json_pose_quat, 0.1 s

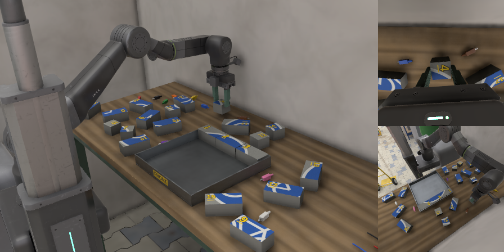R 173 -736 911, 0 0 -100, -98 -18 0, 48. Camera -1097 134 1555, 79 -44 -43, -52 -85 -7
{"arm": {"position": [0.173, -0.736, 0.911], "rotation": [0.001, -0.770, 0.639, 0.002], "gripper": 0.048}}

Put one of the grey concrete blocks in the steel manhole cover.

{"arm": {"position": [0.169, -0.733, 0.942], "rotation": [0.001, -0.777, 0.630, 0.002], "gripper": 0.038}}
